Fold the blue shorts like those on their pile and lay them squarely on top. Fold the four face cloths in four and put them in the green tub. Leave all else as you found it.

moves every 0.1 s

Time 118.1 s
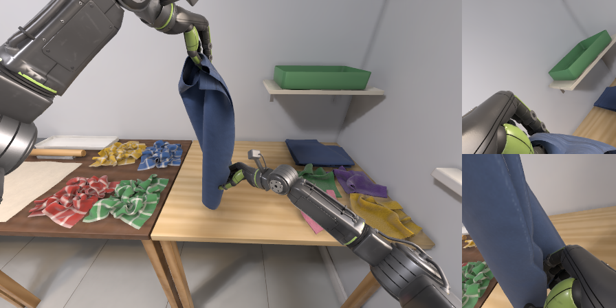C532 R488601367418557498497500600032t515522624i521568625m504569626r487569622l473571609e583594292 L479508379521588542461547421002t514470623i521453624m507452626r488453622l472411609e416523298 E502532

Rt500504500i500495500m500495500r500495500l500495500
Rt500504500i500495500m500495500r500495500l500495500
Rt499504500i500495500m500494500r500495500l500495500
Rt499504500i500495500m500494500r500495500l500495500
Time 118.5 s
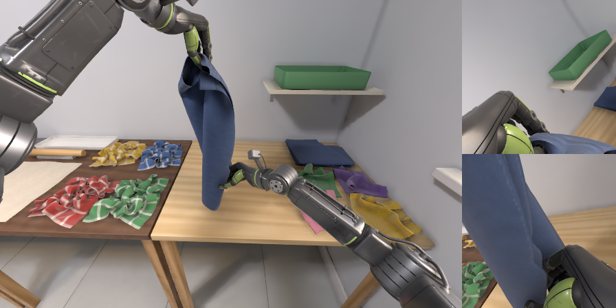C532 R488601367418557498497500600021t515526624i521562625m504562626r487563622l472565609e583594292 L479508379521588542461547421002t514470623i521453624m507452626r488453622l472411609e416523298 E502532

Rt500504500i500495500m500494500r500495500l500495500
Rt500505500i500495500m500494500r500495500l500495500
Rt500505500i500495500m500494500r500494500l500495500
Rt500505500i500494500m500494500r500494500l500495500
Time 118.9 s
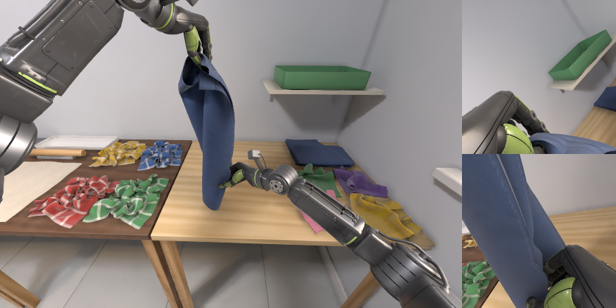C532 R488601367418557498497500600010t515532624i521557626m504555626r487556622l472559609e583594292 L479508379521588542461547421002t514470623i521453624m507452626r488453622l472411609e416523298 E502532

Rt500505500i500494500m500494500r500494500l500495500
Rt500505500i500494500m500494499r500494500l500495500
Rt500506500i500493499m500493499r500494500l500495500
Rt500507500r500495500l500495500
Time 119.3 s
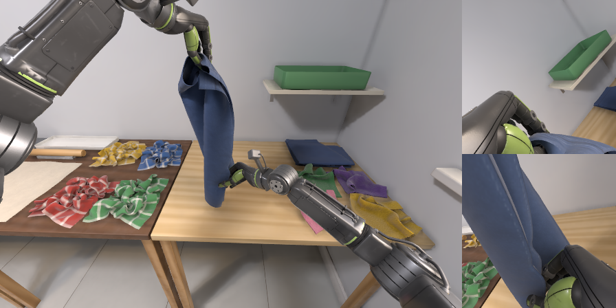C532 R488601367418557498497500600002t515534625i521551626m504550627r487549622l472553609e583594292 L479508379521588542461547421002t514470623i521453624m507452626r488453622l472411609e416523298 E502532

Rt500508499i500495498l501496500
Rt501514496i499493497m501495497
Rt502526491i498487495m501491496
Rt504536484i498482492m501489494l500499500
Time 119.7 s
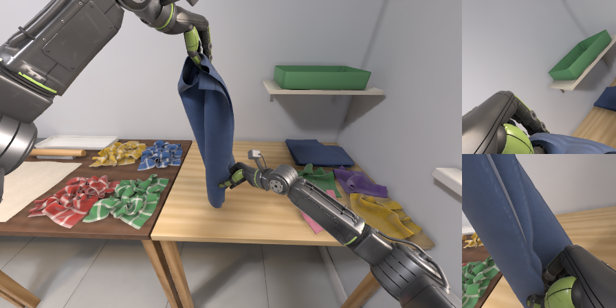C532 R488601367418557498497500600000t515534626i520550625m504549627r487547622l473549609e583594292 L479508379521588542461547421002t514470623i521453624m507452626r488453622l472411609e416523298 E502532

Rt504536484i498481491m501489494
hold
hold
R500499499
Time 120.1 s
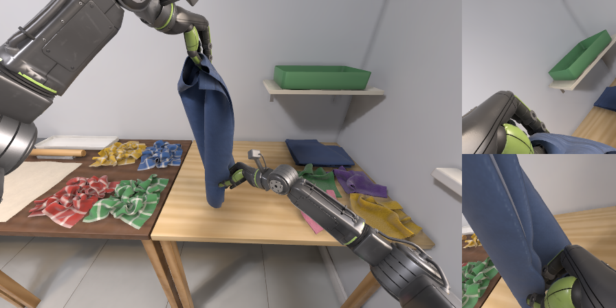C532 R488601367418557498497500600000t516535626i522550626m506550627r487547622l472549609e583594292 L479508379521588542461547421002t514470623i521453624m507452626r488453622l472411609e416523298 E502532

Ri497481491
hold
hold
hold
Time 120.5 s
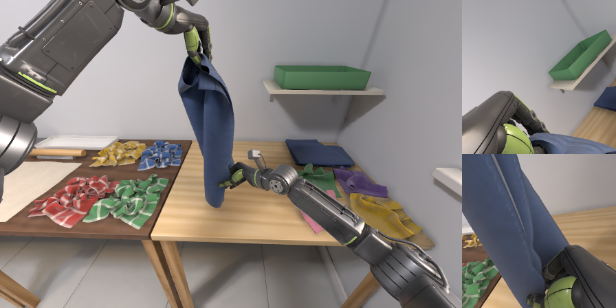C532 R488601367418557498497500600000t516535626i521550626m506550627r487547622l472549609e583594292 L479508379521588542461547421002t514470623i521453624m507452626r488453622l472411609e416523298 E502532

hold
hold
hold
R499499499
hold
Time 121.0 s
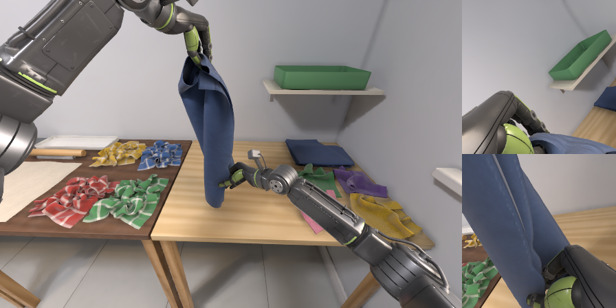C532 R488601367418557498497500600000t516535626i521550626m506550627r487547622l472549609e583594293 L479508379521588542461547421002t514470623i521453624m507452626r488453622l472411609e416523298 E502532

hold
hold
hold
hold
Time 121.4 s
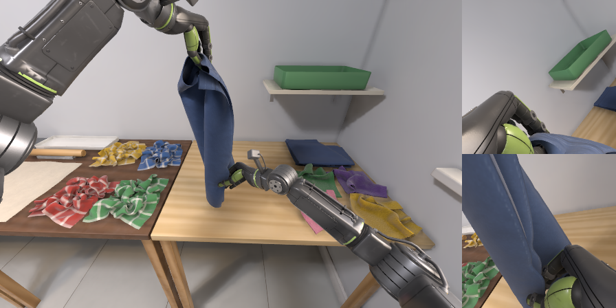C532 R487601367418557498497500600000t516535626i521550626m506550627r487547622l472549609e583594293 L479508379521588542461547421002t514470623i521453624m507452626r488453622l472411609e416523298 E502532

hold
hold
hold
hold
hold
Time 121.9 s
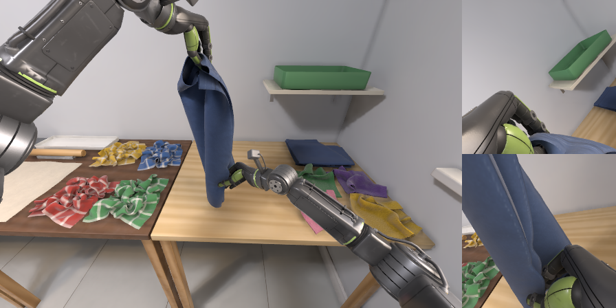C532 R487601367418557498497500600000t516535626i521550626m506550627r487547622l472549609e583594293 L479508379521588542461547421002t514470623i521453624m507452626r488453622l472411609e416523298 E502532

R505498499 L500498498500499500500
R510497499500500501500 L500498498500497500500
R516496500500499501500 L500498498500494500500
R521495501500499502500 L500498498500493500500
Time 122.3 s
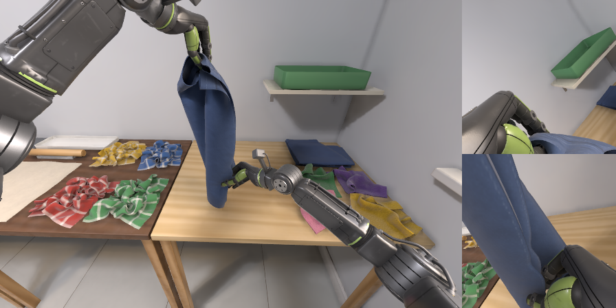C532 R491601367418557497496500600000t516535626i521550626m506550627r487547622l472549609e585593291 L478508379519588543465547419002t514470623i521453624m507452626r488453622l472411609e416523297 E502532

R523494501500499502500 L500498498500493500500
R522495501500499502500 L499498498500492500500
R522493502 L499498497500492500500
R521493502500499502500 L499498497500493500500e502494497
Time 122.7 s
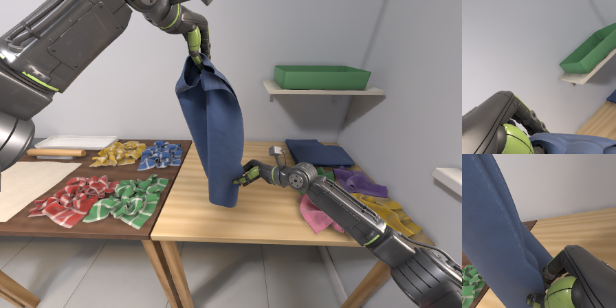C532 R501598368416555496495500600000t516535626i521550626m506550627r487547622l472549609e591592289 L478508378514588545475547415002t514470623i521453624m507452626r488453622l472411609e416521297 E502532

R521492502500498502500 L499498498501494500500
R520492502 L498498498500494500500
R520491503500499502500 L499499498500493500500
R519491503500498502500 L499498498500493501500
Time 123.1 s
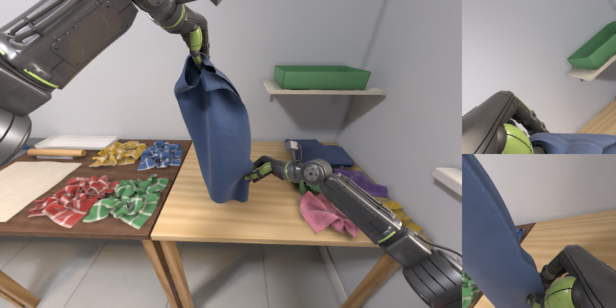C532 R510595370415552494493500600000t516535626i521550626m506550627r487547622l472549609e595590287 L477508378509588546483547413002t514470623i521453624m507452626r488453622l472411609e417519296 E502532

R520491504500499502500 L499498497500494501500
R520489504500499502500 L499498497500495500500
R519488504500498502500 L499499497500495500500
R518488504 L498498497500494500500
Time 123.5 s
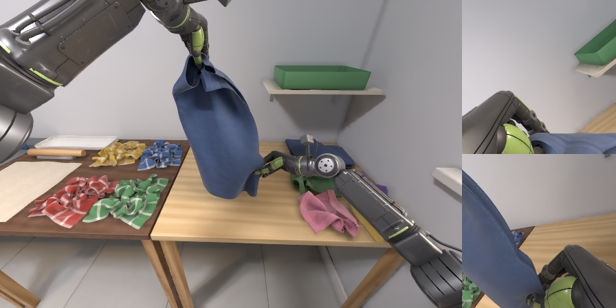C532 R518591372413549492491500600000t516535626i521550626m506550627r487547622l472549609e597589287 L477508378505588547490547412002t514470623i521453624m507452626r488453622l472411609e419517296 E502532

R518488504500499502500 L498498497500494500500
R518487505500499502500 L498498497500495500500
R514489504500499501500 L499498497500496500500
R509491502500499501500 L499498497500497500500
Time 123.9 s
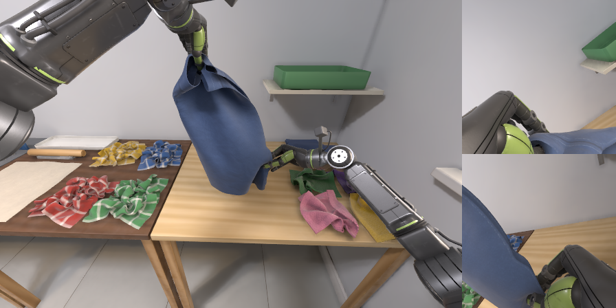C532 R525586375413548490489500599000t516535626i521550626m506550627r487547622l472549609e598587287 L476508377502588547497547412002t514470623i521453624m507452626r488453622l472411609e420516296 E502532

R504494501
hold
hold
hold
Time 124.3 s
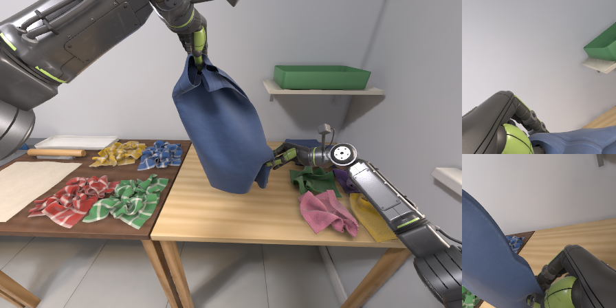C532 R527585375412547490488500599000t516535626i521550626m506550627r487547622l472549609e598586287 L476508377501588547498547412002t513470623i521453624m507452626r488453622l472411609e420516296 E502532

hold
hold
hold
hold
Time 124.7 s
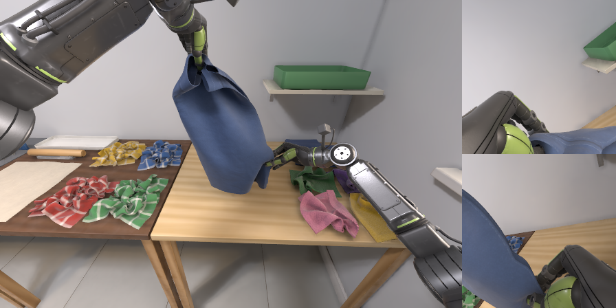C532 R527585375412547490488500599000t516535626i521550626m506550627r487547622l472549609e598586287 L476508377501588547498547412002t513470623i521453624m507452626r488453622l472411609e420516296 E502532

hold
hold
R499499498
hold
hold
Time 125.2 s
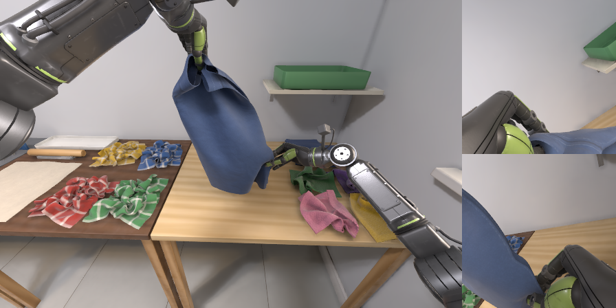C532 R526585375412547490488500599000t516535626i521550626m506550627r487547622l472549609e598586287 L476508377501588547498547412002t513470623i521453624m507452626r488453622l472411609e420516296 E502532

hold
hold
hold
R500500500500499499500 L498502497
R500502501501499498500 L496506495
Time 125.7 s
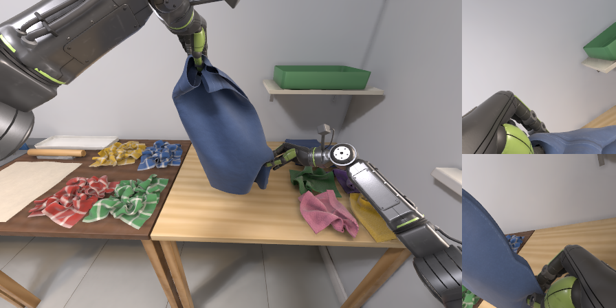C532 R527586375413548489488500599000t516535626i521550626m506550627r487547622l472549609e597586288 L476509377501588547498547412002t513470623i521453624m507452626r488453622l472411609e420516296 E502532

R500504502502498497500 L494511493
R501506503502497496500 L493514492
R501507503501497496500 L494515491
R501507502501497496500 L494514491e487506498
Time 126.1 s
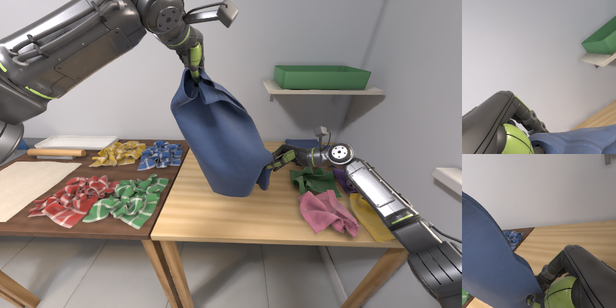C532 R527590377416553487483499599000t516535626i521550626m506550627r487547622l472549609e596586289 L474516374501588547498547412002t513470623i521453624m507452626r488453622l472411609e414520295 E502532

R502506501502496496500 L495513490e488505497
R502506500503496496500 L496513490e490506498
R502507500503496495500 L497513490e491507499
R502507500503496495500 L498512490e492506499
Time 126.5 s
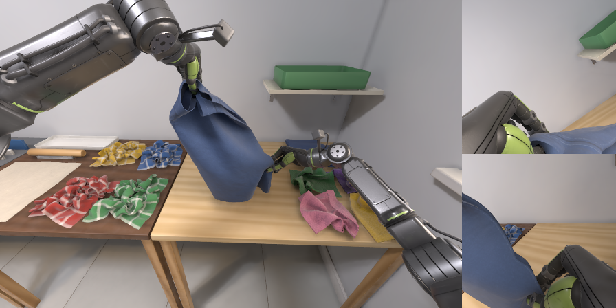C532 R529593377421559484477496597000t516535626i521550626m506550627r487547622l472549609e594585291 L472522370501588547498547412002t513470623i521453624m507452626r488453622l472411609e409522294 E502532

R502507500503496495500 L498511490
R502507499503496496500 L499511489
R503506498504496496500 L499510489
R503507497504496495500 L500510489
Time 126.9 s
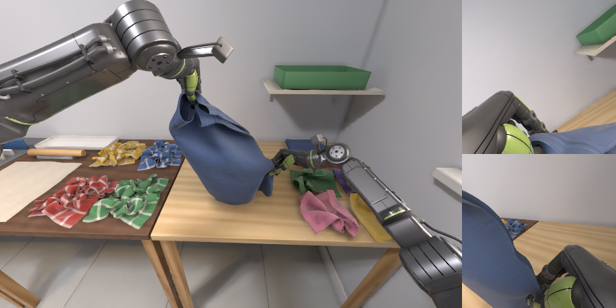C532 R530597377426565482470492595000t516535626i521550626m506550627r487547622l472549609e593585291 L472528366501588547498547412002t513470623i521453624m507452626r488453622l472411609e406525293 E502532

R503507497504495495500 L501510489
R503507496504495495500 L501510489
R503507495504495496500 L501510489
R503507494504494496500 L502509488
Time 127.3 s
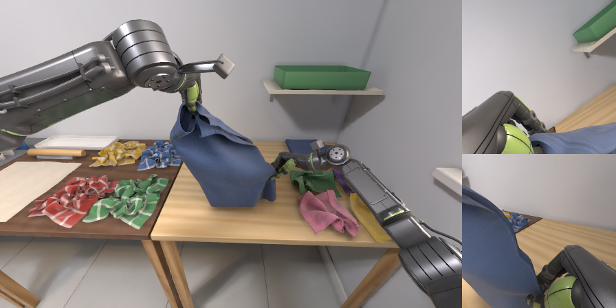C532 R531601376432571481463489592000t516535626i521550626m506550627r487547622l472549609e593585291 L473533362501588547498547412002t513470623i521453624m507452626r488453622l472411609e404527293 E502532

R503507494505494496500 L503508488
R503507493505494495500e503499498 L503508488
R503507492505494495500 L504508488
R503507492506494496500 L504508487
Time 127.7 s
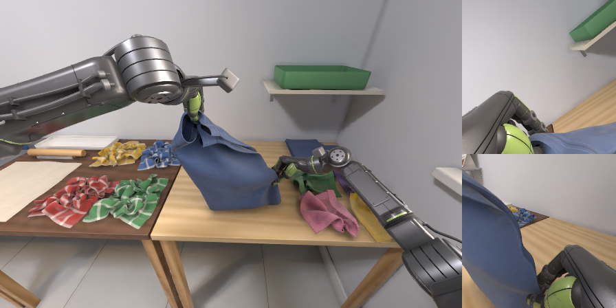C532 R533605373439577481453485587000t516535626i521550626m506550627r487547622l472549609e594585291 L475537357501588547498547412002t513470623i521453624m507452626r488453622l472411609e403528293 E502532

R503508491506494497500 L505508487
R504507490506494497500 L505507487e501498500
R504507490507493496500 L506506487
R504507490507493496500 L506505487
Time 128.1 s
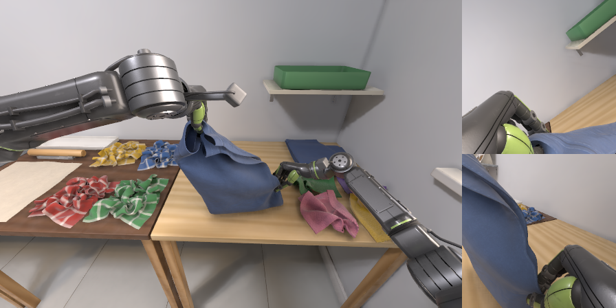C532 R535609370445581483444479580000t516535626i521550626m506549627r487547622l472549609e596588288 L478541352501588547498547412002t513470623i521453624m507452626r488453622l472411609e403528293 E502532

R503506491505494498500 L506505489
R502504493504496499500 L504503492
R501501496502498499500
R500499498
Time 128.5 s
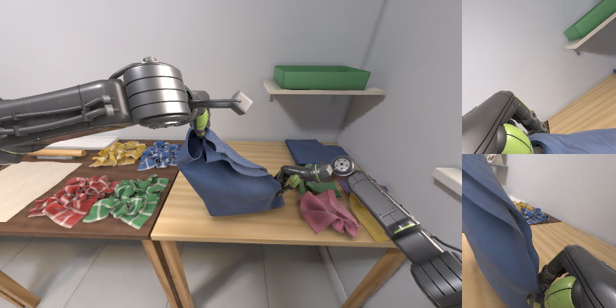C532 R536611368447583484440476576000t516535626i521550626m506549627r487547622l472549609e597589286 L479542350501588547498547412002t513470623i521453624m507452626r488453622l472411609e404528294 E502532

hold
L500498498
hold
hold
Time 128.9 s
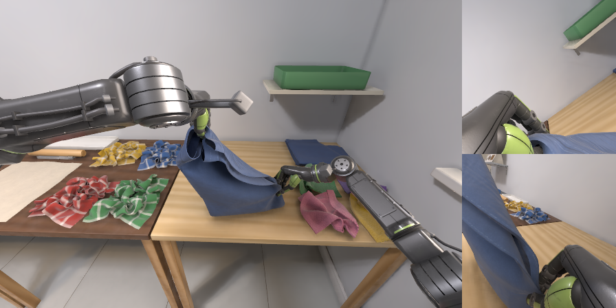C532 R536611367447583484440476576000t516535626i521550626m506549627r487547622l472549609e597589286 L479542350501588547498547412002t513470623i521453624m507452626r488453622l472411609e404528294 E502532

hold
E500504
E500518
E500535
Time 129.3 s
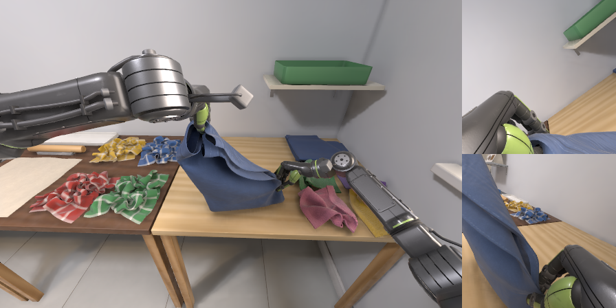C534 R536610368447583484440476576000t516535626i521550626m506549627r487547622l472549609e597588287 L479541350501588547498547412002t513470623i521453624m507452626r488453622l472411609e404527294 E502534

E500543
E500533
hold
hold
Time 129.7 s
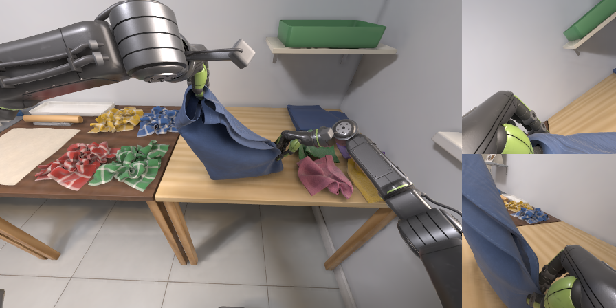C541 R536607369447583484440476576000t516535626i521550626m506549627r487547622l472549609e597585288 L479538351501588547498547412002t513470623i521453624m507452626r488453622l472411609e404524296 E502542

hold
hold
hold
hold
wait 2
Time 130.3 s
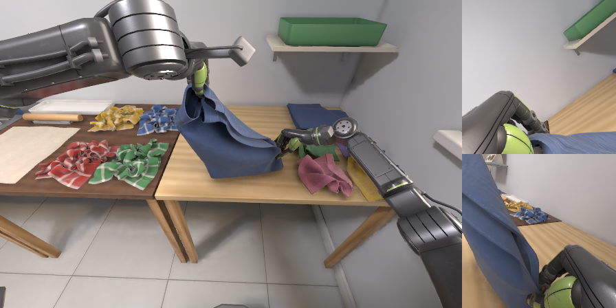C542 R536607369447583484440476576000t516535626i521550626m506549627r487547622l472549609e597585289 L479538352501588547498547412002t513470623i521453624m507452626r488453622l472411609e404524296 E502542

R500500498502498499500 L500500497
R500501497503496498500 L501502495
R500502496505495498500 L502504493
R500503496506494497500 L503505492499500500500
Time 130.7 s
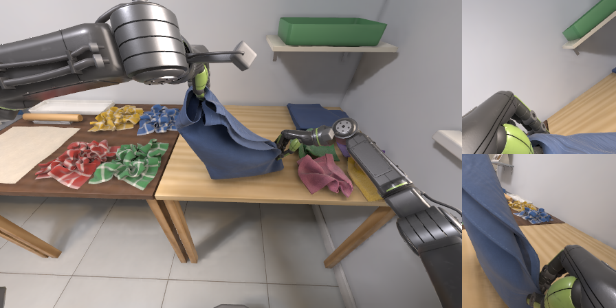C542 R536608369449585485436474572000t516535626i521550626m506549627r487547622l472549609e597586288 L480539350501588547498547412002t513470623i521453624m507452626r488453622l472411609e404524296 E502542

R501504496507493497500 L503505492
R500504495507493497500 L503506491499500500500
R500504494507492497500 L504507491
R501504495507492498500 L504507491499500500500
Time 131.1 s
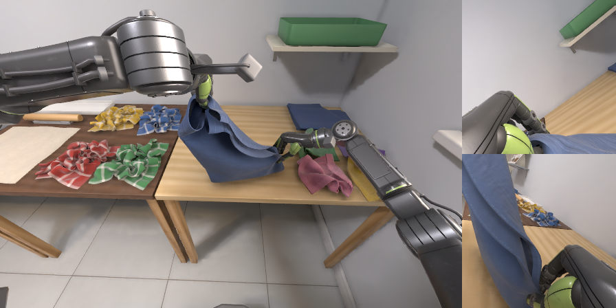C542 R537610367454588489427470561000t516535626i521551626m506549627r487547622l472549609e597586288 L482543347501589546498546411002t513470623i521453624m507452626r488453622l472411609e405525297 E502542

R501504495506493498500 L503507491
R500504495506493498500 L503507491
R500504495507492499500 L504507491499500501500
R500504494507492499500 L504508491
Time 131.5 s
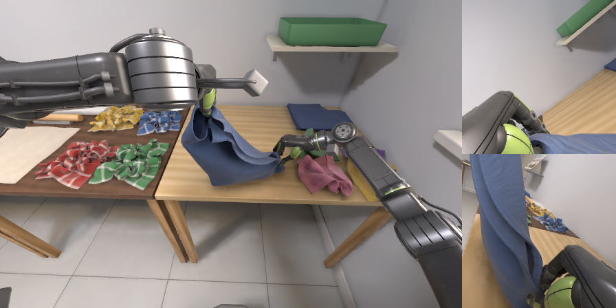C542 R537613366457590493420466549000t516535626i521551626m506549627r487547622l472549609e596588288 L484546344501589545498545411002t513470623i521453624m507452626r488453622l472411609e407525298 E502542

R500505494507492499500 L505508491499500500500
R500505494506492499500 L504508491e504500502
R500504495506492500500 L504508491499500500500e505499502
R500504495507492500500 L504509491e506501503
